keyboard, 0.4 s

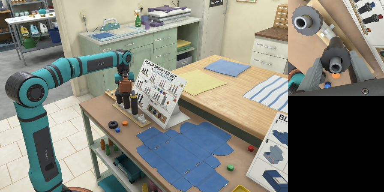R -141 650 1205, 0 100 0, 98 0 19, 52. Base. Camera 793, -2 49 87, 100 4 0

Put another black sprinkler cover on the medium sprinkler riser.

> q1 z15
